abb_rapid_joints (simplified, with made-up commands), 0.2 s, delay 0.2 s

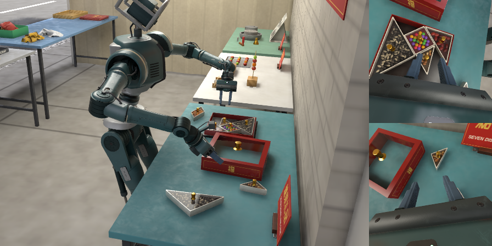R joints 18 84 -33 100 -74 35 -33, 492 -411 160, 61 38 -70, 53 -85 0, 55. L joints 56 68 -67 103 -70 62 -63, 437 232 147, 5 -63 -78, -100 -8 0, 36. Torso joints 457. Base. Camera 658 -1761 903, -20 89 -41, 97 23 3
T_ROB_R: MoveAbsJ [17.9,84.5,-32.8,99.9,-74.3,34.8,-33.1], v10, fine, tool0;
T_ROB_R: g_MoveTo 54.7;
T_ROB_L: MoveAbsJ [56.4,67.8,-67.3,102.7,-69.9,62.4,-62.6], v10, fine, tool0;
T_ROB_L: g_MoveTo 36.5;
Set_torso [457.1];
Set_base [0.0,0.0,0.0];

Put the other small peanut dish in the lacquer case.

T_ROB_R: MoveAbsJ [37.1,59.1,-37.5,77.1,-87.9,49.8,-39.1], v600, fine, tool0;
T_ROB_R: g_MoveTo 52.2;
T_ROB_L: MoveAbsJ [52.5,82.5,-65.2,109.9,-65.3,52.0,-55.4], v300, fine, tool0;
Set_torso [455.4];
